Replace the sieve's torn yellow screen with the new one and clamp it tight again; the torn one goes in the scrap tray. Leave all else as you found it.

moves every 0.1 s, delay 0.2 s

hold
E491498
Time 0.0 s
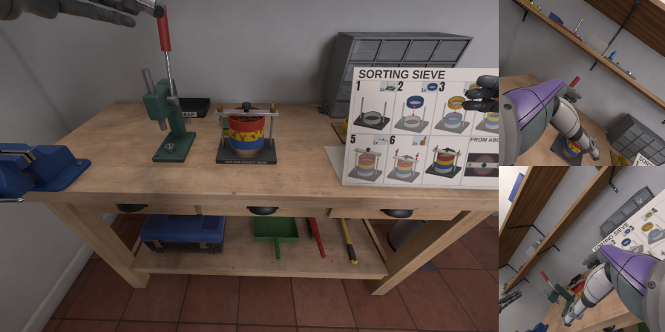C540 R573524296405514528527489596096t515488623i521606624m504606625r487607622e601590231 L469502321576533556557508418096t515512623i521394624m504394625r487393622e394542276 E508540

E472494
E454491
E450490
hold
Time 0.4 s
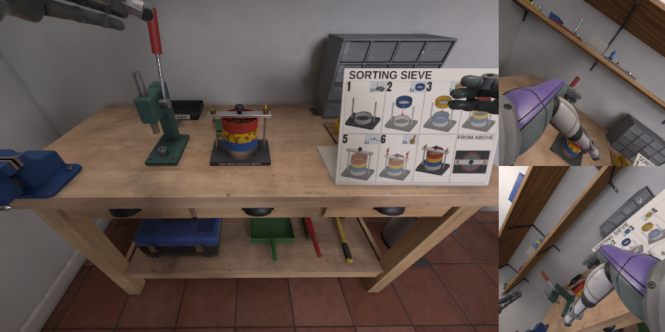C540 R569524300404514523521489597096t515488623i521606624m504606625r487607622e601591236 L464502319573533560561508422096t515512623i521394624m504394625r487393622e391542269 E505539

hold
hold
hold
hold
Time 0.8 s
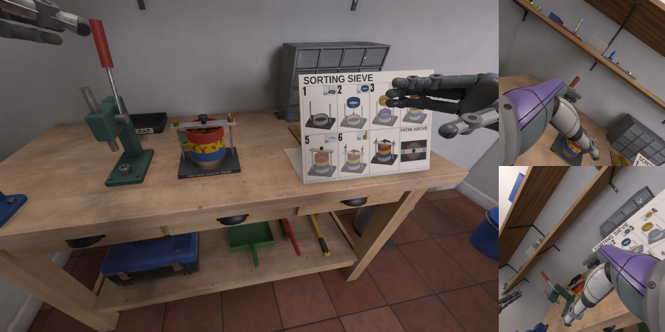C538 R557525309401514509507489599096t515488623i521606624m504606625r487607622e598591250 L451503312563533570572508431096t515512623i521394624m504394625r487393622e386543253 E496538

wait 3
Ri499500500m500490500r500497501
Ri497500500m500466493r500476499
Ri495500500m501445471r501442481
Ri495500500m502451457r502440455
Rm501473462r503462450
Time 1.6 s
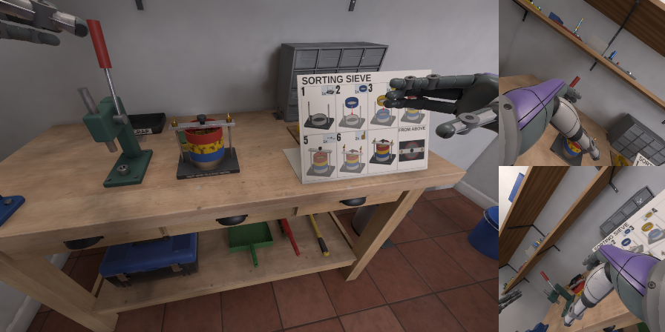C538 R557525309401514508507489599096t515488623i520606624m504592625r487599623e598591251 L450503312563533570572508432096t515512623i521394624m504394625r487393622e386543252 E496538

Rm501492480
Rm501498493r501500485
Rm501500495r500501494
Rm500500496
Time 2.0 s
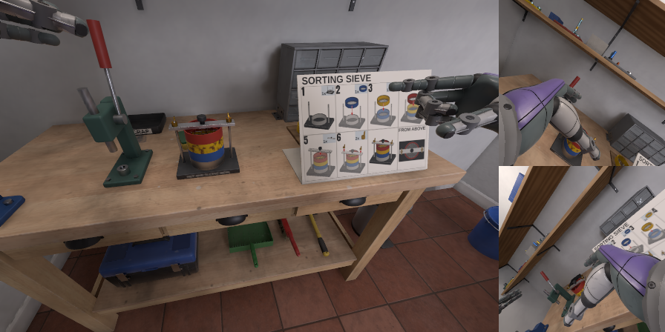C538 R557525309401514508507489599072t515488623i515605624m506544580r490539572e598591251 L450503312563533570572508432096t515512623i521394624m504394625r487393622e386543252 E496538

hold
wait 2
Lm500502500
Li498500500m500519499r500511501
Li496500500m500544485r500542494
